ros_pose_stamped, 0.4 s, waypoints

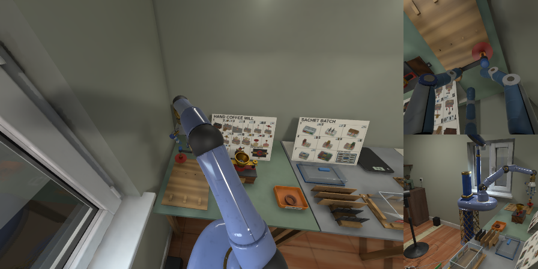R 591 245 213, -1 -1 -100, 88 47 -2, 42, tips 0 -29 147, 25 14 147, -25 15 147. Base. Head 0 42. Camera 24 151 784, 74 0 -67, 0 -100 0
pose: {position: {x: 0.5910, y: 0.2451, z: 0.2127}, orientation: {x: -0.517, y: -0.856, z: 0.008, w: 0.002}}
gripper: {position: 0.0419}
thumb: {thumb_x: 0.0000, thumb_y: -0.0286, thumb_z: 0.1469}
index: {index_x: 0.0249, index_y: 0.0144, index_z: 0.1467}
middle: {middle_x: -0.0253, middle_y: 0.0151, middle_z: 0.1467}
base: {forward: 0.0000, left: 0.0000, turn_left: 0.000}
head: {pan: 0.000, tilt: 0.731}

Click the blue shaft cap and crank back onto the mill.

pose: {position: {x: 0.6010, y: 0.2888, z: 0.2014}, orientation: {x: -0.543, y: -0.840, z: 0.002, w: 0.000}}
gripper: {position: 0.0424}
index: {index_x: 0.0254, index_y: 0.0141, index_z: 0.1471}
middle: {middle_x: -0.0252, middle_y: 0.0150, middle_z: 0.1468}
base: {forward: 0.0001, left: 0.0000, turn_left: 0.000}
head: {pan: -0.001, tilt: 0.730}
